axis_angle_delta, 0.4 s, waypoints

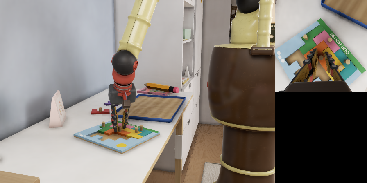R 452 445 44, 27 -32 -91, -76 -66 1, 22. Camera -53 1347 400, 42 -88 -22, -91 -42 -1

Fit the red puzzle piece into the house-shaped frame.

position: 0.0 0.1 0.3; rotation: 0.76 -0.64 0.11 0.2; gripper: 3.0
